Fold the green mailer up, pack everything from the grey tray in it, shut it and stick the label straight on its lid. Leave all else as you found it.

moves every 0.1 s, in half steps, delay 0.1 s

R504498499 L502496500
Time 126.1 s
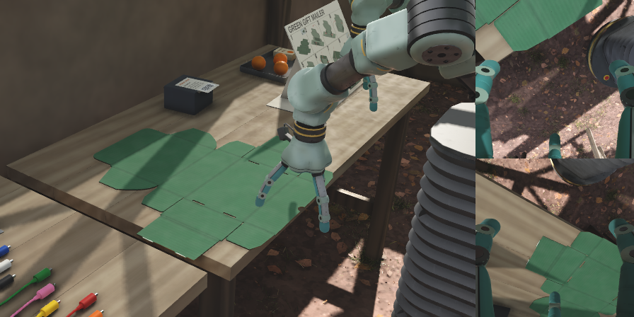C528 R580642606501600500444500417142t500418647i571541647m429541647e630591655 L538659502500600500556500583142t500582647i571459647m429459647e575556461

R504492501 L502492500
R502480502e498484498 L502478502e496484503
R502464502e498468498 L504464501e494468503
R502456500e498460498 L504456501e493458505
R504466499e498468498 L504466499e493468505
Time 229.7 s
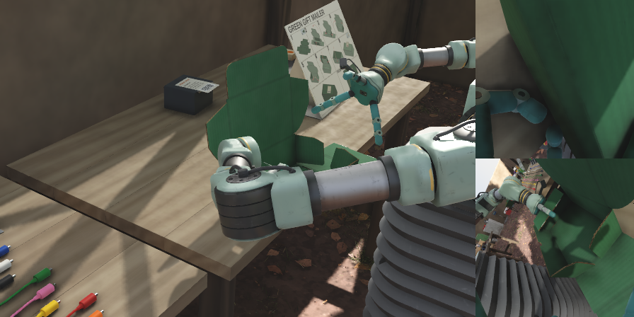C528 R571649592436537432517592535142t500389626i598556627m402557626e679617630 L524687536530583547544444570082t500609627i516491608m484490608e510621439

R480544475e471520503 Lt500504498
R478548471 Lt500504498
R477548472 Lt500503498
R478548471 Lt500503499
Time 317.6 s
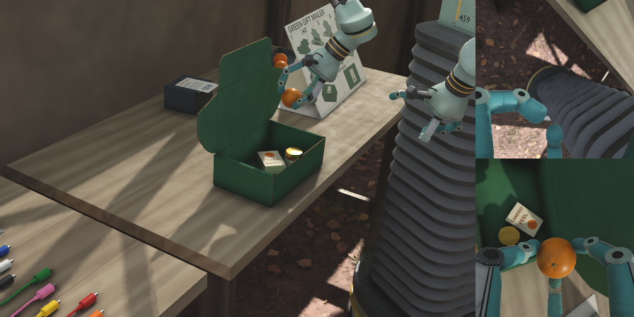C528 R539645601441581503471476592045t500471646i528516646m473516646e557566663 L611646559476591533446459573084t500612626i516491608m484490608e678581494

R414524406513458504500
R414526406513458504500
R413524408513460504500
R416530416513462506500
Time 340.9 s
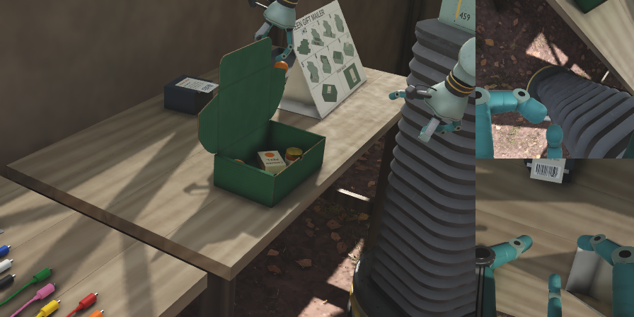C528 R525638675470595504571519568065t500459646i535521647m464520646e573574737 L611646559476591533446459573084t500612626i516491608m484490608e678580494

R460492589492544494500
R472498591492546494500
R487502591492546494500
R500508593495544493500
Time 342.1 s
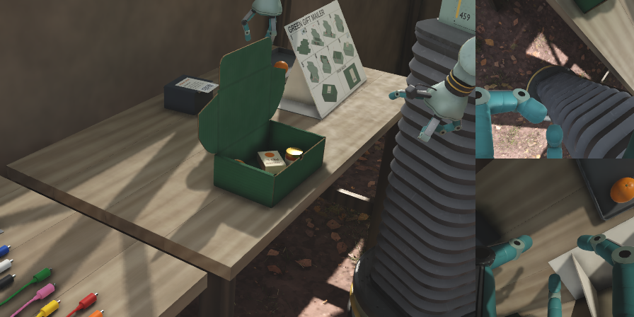C528 R526645724489599506599511492065t500459646i535521647m464520646e593576756 L611646559476591533446459573084t500612626i516491608m484490608e678580494

R559532595493544492500e555502533
R558534596493544492500e554502530
R558538596492542494500e551504527
R557540594494540495500e547502522
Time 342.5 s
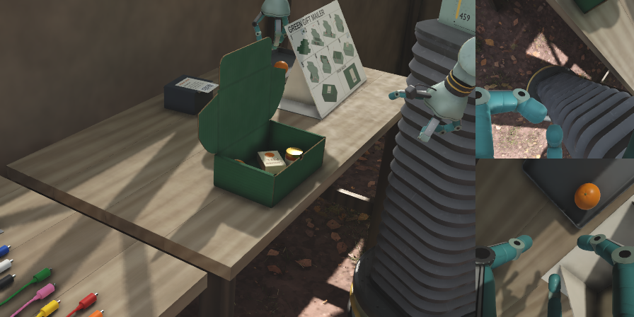C528 R536651741496600504594505465065t500459646i535521647m464520646e604576762 L611646559476591533446459573084t500612626i516491608m484490608e678580494

R555548588495532496500e539502516 Le499502502
R549554579497524496500e528500511
R533540551e515500505
R518522527e502500501
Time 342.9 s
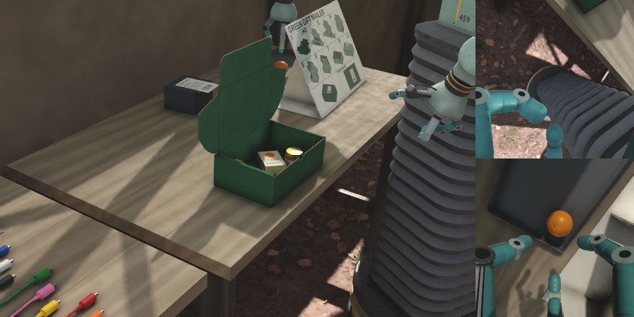C528 R545659757499600501584501446065t500459646i535521647m464520646e612576766 L611646559476591533446459573084t500612626i516491608m484490608e678581494

Re499504497
R503496499500500500500
hold
hold
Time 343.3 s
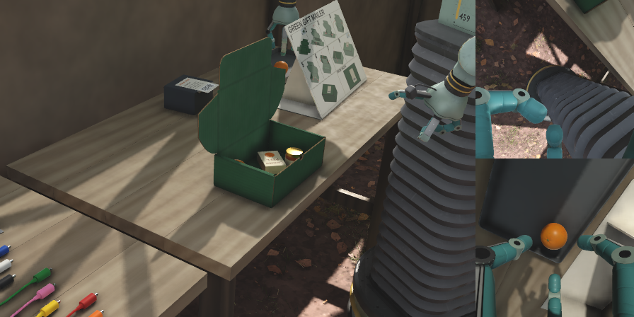C528 R547663760500600500583500444065t500459646i535521647m464520646e613577767 L611646559476591533446459573084t500612626i516491608m484490608e678581494

hold
hold
R502498496
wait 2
R502496496
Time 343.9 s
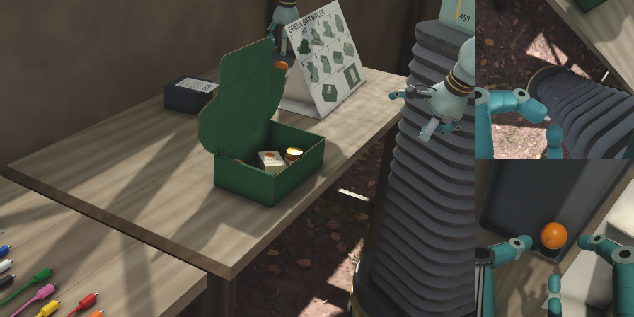C528 R547663760500600500583500444065t500459646i535521647m464520646e612577767 L611646559476591533446459573084t500612626i516491608m484490608e678581494

hold
hold
hold
R503524499
R501552498
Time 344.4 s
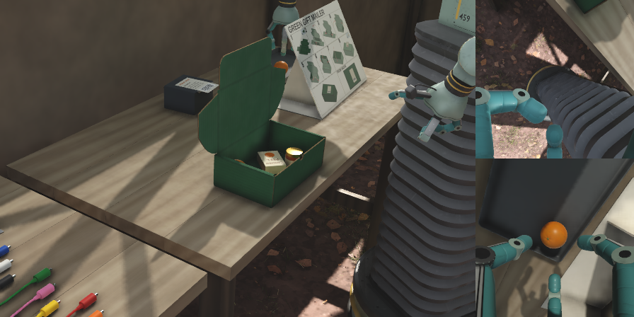C528 R547663759500600500583500444065t500459646i535521647m464520646e612577767 L611646559476591533446459573084t500612626i516491608m484490608e678581494

R502574496
R501574498
R503562499
R503546499
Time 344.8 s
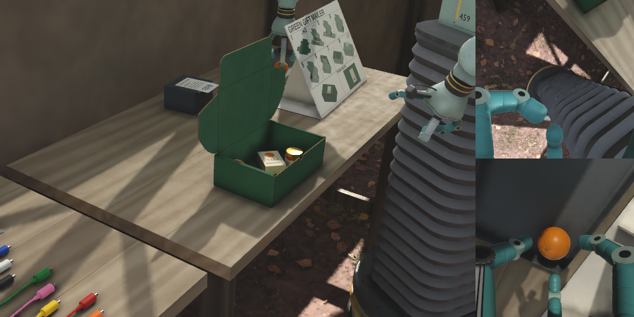C528 R547674759500600500583500444065t500459646i535521647m464520646e607578764 L611646559476591533446459573084t500612626i516491608m484490608e678581494

R504526500
hold
hold
hold
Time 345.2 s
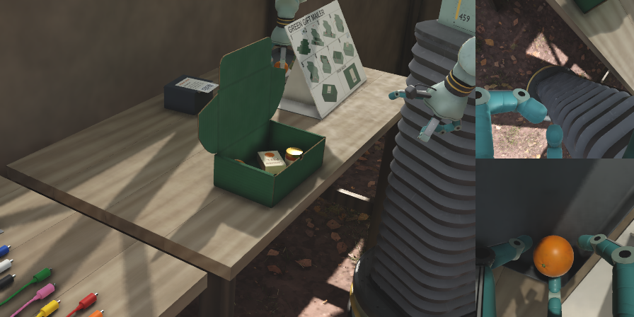C528 R547680759500600500583500444065t500459646i535521647m464520646e604579763 L611646559476591533446459573084t500612626i516491608m484490608e678581494

Rt500504500i497498500m503498500
Rt500505500i496497500m504498500
Rt500505500i496497500m504498500
Rt500505500i496497500m504498500
Rt500505500i496498500m504498500
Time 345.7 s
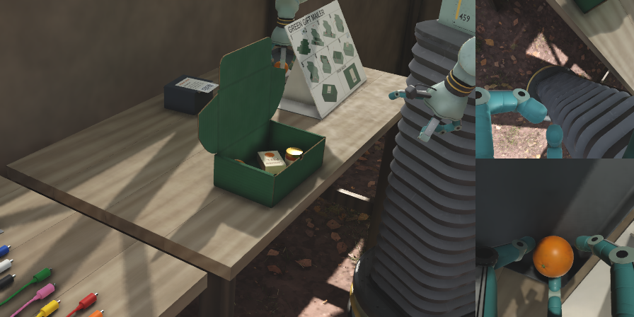C528 R547680759500600500583500444058t500464646i532518647m467519646e604579763 L611646559476591533446459573084t500612626i516491608m484490608e678581494

Rt500505500i496498500m504498500
Rt500505500i496498500m504498500
Rt500501500i499500500m500499500
Rt500503499i495497498m505497499
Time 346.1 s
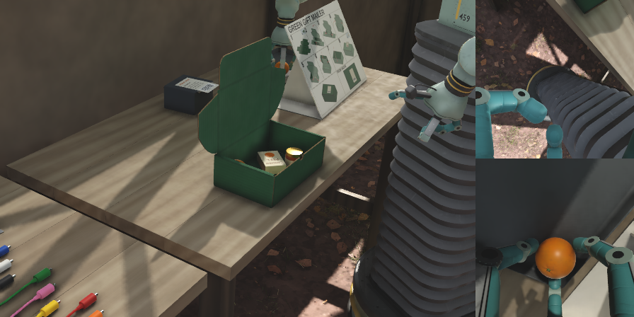C528 R547680759500600500583500444049t500469647i529517647m471517647e604579763 L611646559476591533446459573084t500612626i516491608m484490608e678581494

Rt500507497i490494496m510494496
Rt500510496i487492495m513493495
hold
Rt500509497
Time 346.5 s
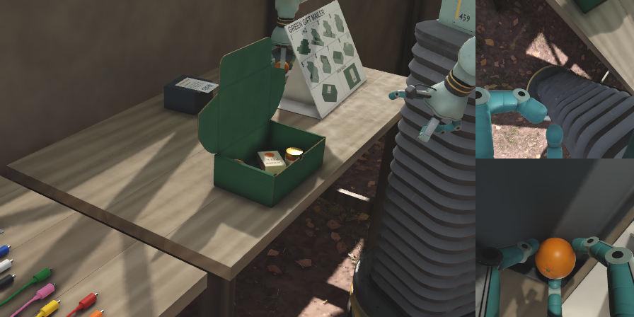C528 R547680759500600500583500444047t500470646i527516646m472516646e604579763 L611646559476591533446459573084t500612626i516491608m484490608e678581494

hold
hold
R501466498
R501434498
R498398490
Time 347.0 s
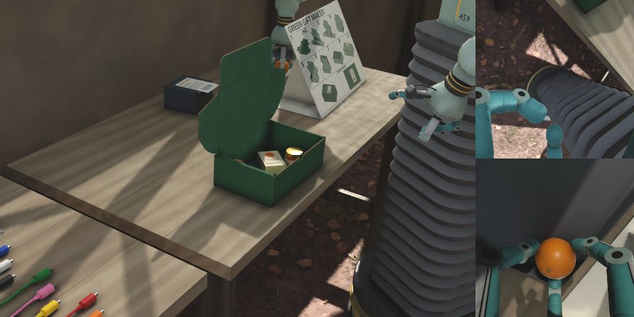C528 R547678759500600500583500444046t500470646i527516646m473516646e605579763 L611646559476591533446459573084t500612626i516491608m484490608e678581494

R492384479
R479390450499494502500
R466408424499488502500
R455430399499480502500
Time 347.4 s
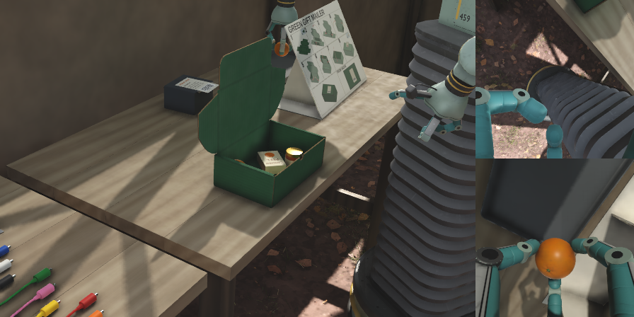C528 R544660754499600500584501446046t500470646i527516646m473516646e611576766 L611646559476591533446459573084t500612626i516491608m484490608e678581494

R450446387498472504500
R448456382500466504500
R448462382499462506500
R448464382499460506500
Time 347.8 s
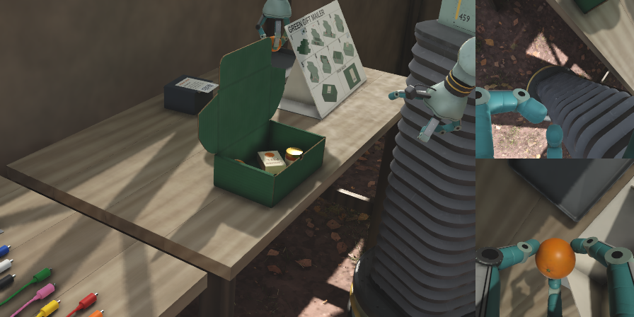C528 R535651735497600499592502461046t500470646i527516646m473516646e603577762 L611646559476591533446459573084t500612626i516491608m484490608e678581494

R449464380497460505500e424500450
R447464379497460505500e422496445
R449464380497458507500e422492441
R456466379498458508500
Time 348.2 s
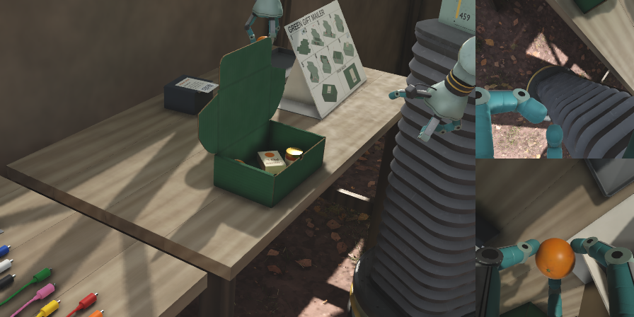C528 R526645714494600497599505484046t500470646i527516646m473516646e591577754 L611646559476591533446459573084t500612626i516491608m484490608e678580494

R465466379498456508500
R480468380498456508500
R495470385498454508500
R512472391498454508500
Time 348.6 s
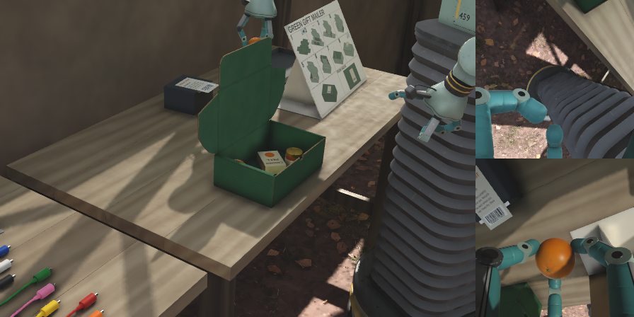C528 R520640693491599494599510511046t500470646i527516646m473516646e579576744 L611646559476591533446459573084t500612626i516491608m484490608e678580494

R526474395498454508500
R541478400497454507500
R553482403497454507500e475490468 Le498500499
R561486409497454507500
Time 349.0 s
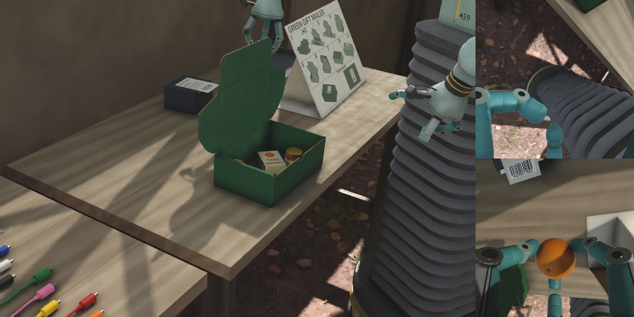C528 R524636674489599490591514538046t500470646i527516646m473516646e574575737 L611646559476591533446459573084t500612626i516491608m484490608e678580494

R566490412499454506500
R569494416499454506500
R573498417499454506500
R578502420497454507500
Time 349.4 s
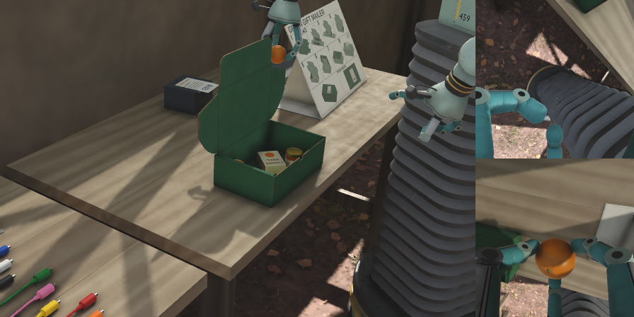C528 R535635659488598486577518561046t500470646i527516646m473516646e571574733 L611646559476591533446459573084t500612626i516491608m484490608e678580494

R581506423497454507500
R582512426497454507500
R583516429497454505500
R579520423499454506500
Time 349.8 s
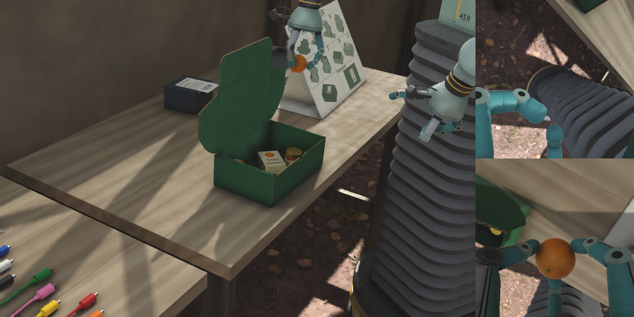C528 R549637645488597481556522580046t500470646i527516646m473516646e567575727 L611646559476591533446459573084t500612626i516491608m484490608e678580494

R570524414499454506500e463508425
R548526399499458506500
R525528388497462505500
R493526381498472504500
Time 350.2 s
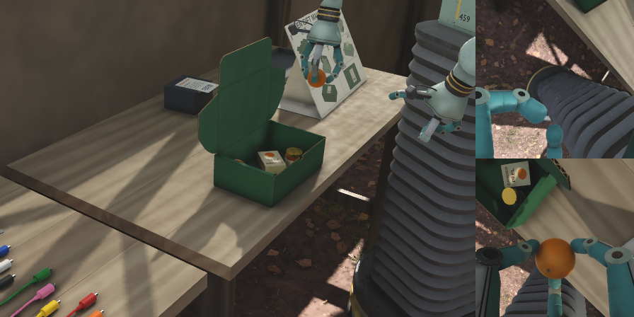C528 R560641629490597478532524592046t500470646i527516646m473516646e561576715 L611646559476591533446459573084t500612626i516491608m484490608e678580494

R466526382498480504500
R444522385499488502500
R434522388
R427520392497496501500
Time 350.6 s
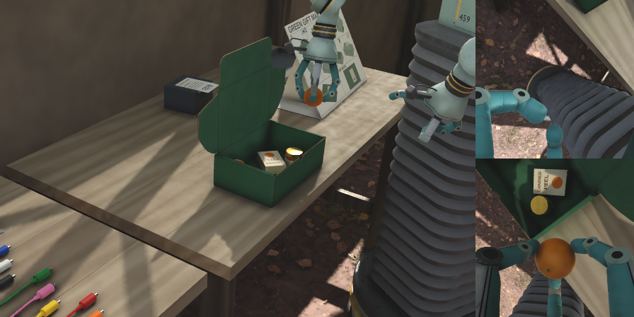C528 R554646608491597477520525595046t500470646i527516646m473516646e556580695 L611646559476591533446459573084t500612626i516491608m484490608e678580494

R427518394496496503500
R427518394498496504500
R427520394499496502500
R428524397499496502500
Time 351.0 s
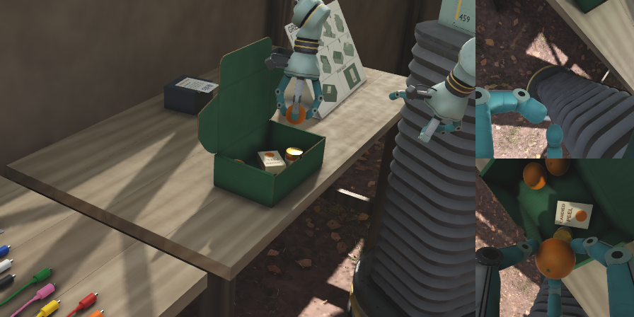C528 R541650589491597476517525595046t500470646i527516646m473516646e555583676 L611646559476591533446459573084t500612626i516491608m484490608e678580494

R434530406
R453546436499498502500
R474562466
R491574491
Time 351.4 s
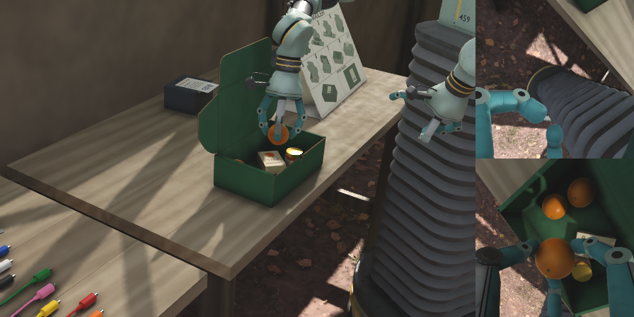C528 R530657573492597476516525595046t500470646i527516646m473516646e559587655 L611646558476591533446459573084t500612626i516491608m484490608e678580494

R499582502
R500584504
R501582503
R503566504
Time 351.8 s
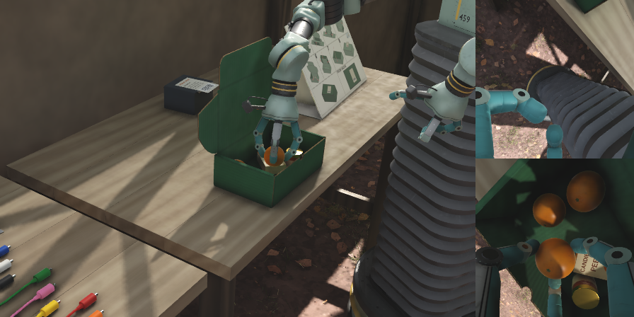C528 R530672573492597475516526595046t500470646i527516646m473516646e563596650 L611646559476591533446459573084t500612626i516491608m484490608e678580494

R503546504
R503522504
hold
hold
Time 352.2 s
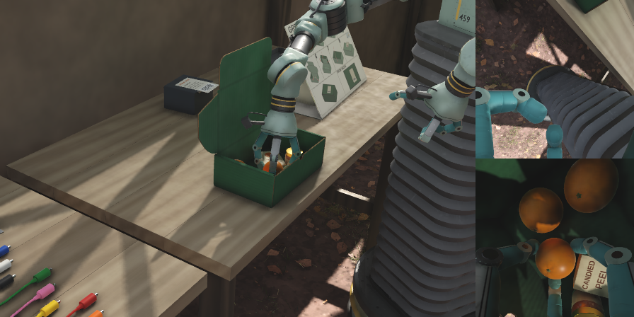C528 R530680572492597475516526595046t500470646i527516646m473516646e565602648 L611646559476591533446459573084t500612626i516491608m484490608e678580494

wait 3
R502496505
R501496507
hold
R502496505
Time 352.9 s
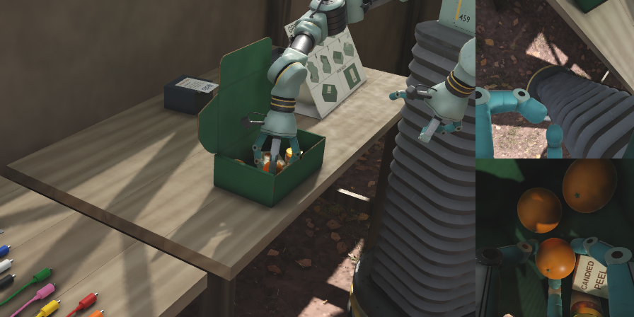C528 R529680573491597475516526595046t500470646i527516646m473516646e565602648 L611646559476591533446459573084t500612626i516491608m484490608e678580494

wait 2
Rt500505499i494496498m506496499
Rt500501500i499500500m501500500
Rt500499500i501501500m499501500
Rt500498500i502501500m498501500
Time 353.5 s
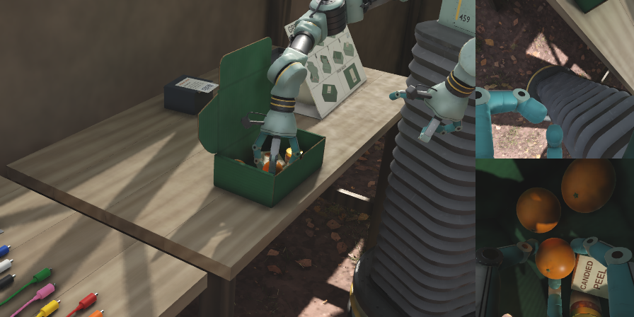C528 R529680573491597475516526595047t500470646i528516646m472516646e565602648 L611646559476591533446459573084t500612626i516491608m484490608e678580494

Rt500496500i503501500m497501500
Rt500493500i505503500m495503500
hold
Rt500495500m497502500
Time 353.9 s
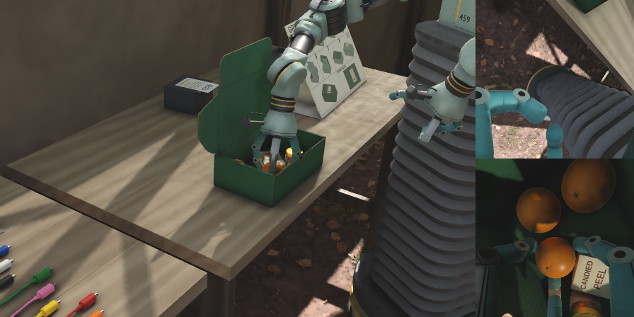C528 R529680573491597475516526595055t500465646i531518646m469518646e565602648 L611646559476591533446459573084t500612626i516491608m484490608e678580494

Ri502501500
hold
R504490506
R505472509
R504448511
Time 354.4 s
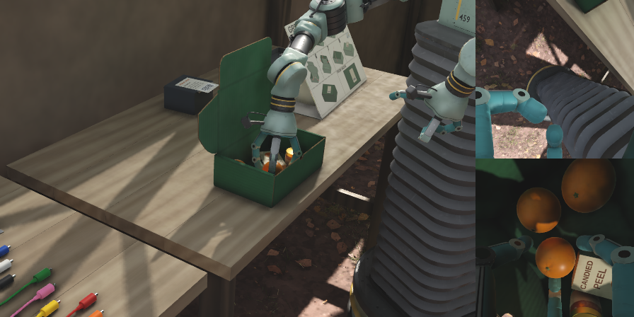C528 R530680573492597475516526595063t500460646i534520646m466520646e565602649 L611646559476591533446459573084t500612626i516491608m484490608e678580494

R504424511
R504404511
R506386510
R516386521501498498500
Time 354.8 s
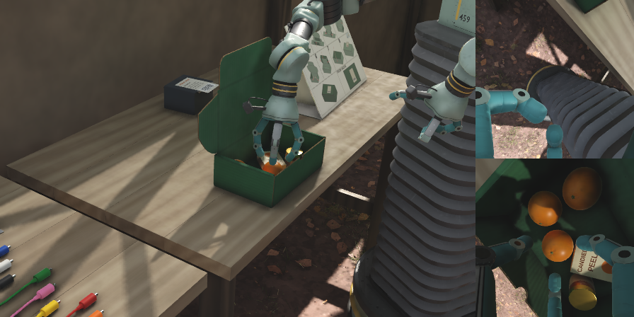C528 R530669574491596475516526595063t500460646i534520646m466520646e562595653 L611646559476591533446459573084t500612626i516491608m484490608e678580494

R537404547503498495500
R559434575505496494500
R575462594506496492500
R582480601507494490500
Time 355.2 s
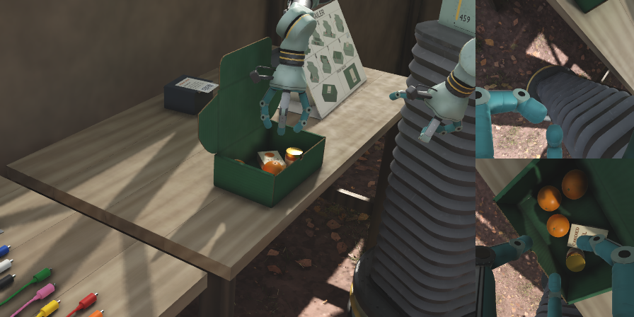C528 R535652581493597476515524596063t500460646i534520646m466520646e557584663 L611646559476591533446459573084t500612626i516491608m484490608e678580494

R583488604507494490500
R585490605507494490500
R586492603507496490500
R586492603508496488500
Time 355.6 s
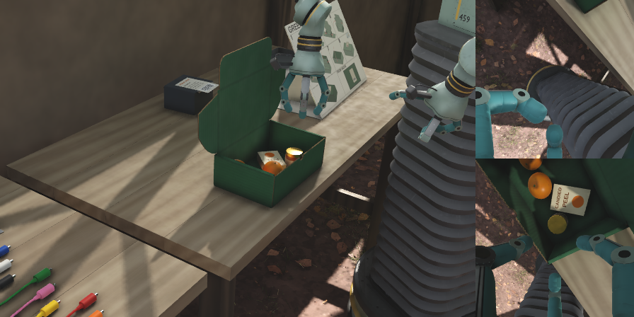C528 R549649598499598480513520597063t500460646i534520646m466520646e555580680 L611646559476591533446459573084t500612626i516491608m484490608e678580494

R584492602508496488500
R583492604508494488500
R584492602505494489500
R586490603505494489500
